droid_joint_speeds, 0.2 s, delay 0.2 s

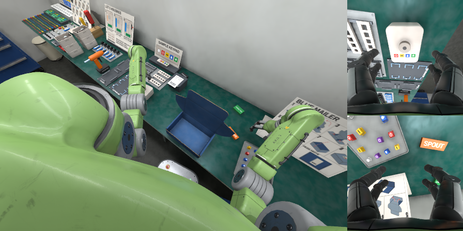R joints 14 -14 66 66 124 141 45, 502 -309 141, 13 -6 -99, 41 91 0, 82, tips 18 -49 146, 18 49 146, -18 49 146, -18 -49 146. L joints 32 12 61 30 30 -117 -1, 521 521 125, 3 20 -98, -99 12 0, 115, tips 18 65 147, 18 -65 146, -18 -65 147, -18 65 146. Torso joints 734. Base. Camera 89 31 761, 42 22 -88, 46 -89 0

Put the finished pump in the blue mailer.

[-0.28, 0.79, -0.61, -0.38, 0.21, -0.35, 0.53, 0.36, 0.000, 0.000, 0.000, 0.000, 0.000, 0.000, 0.000, 0.000, 0.000, 0.000, 0.000, 0.000, 0.00, -0.02, 0.02, 0.01, 0.01, -0.01, 0.00, 0.09, 0.000, 0.000, 0.000, 0.000, 0.000, 0.000, 0.000, 0.000, 0.000, 0.000, 0.000, 0.000, 0.000, 0.000, 0.000, 0.00]
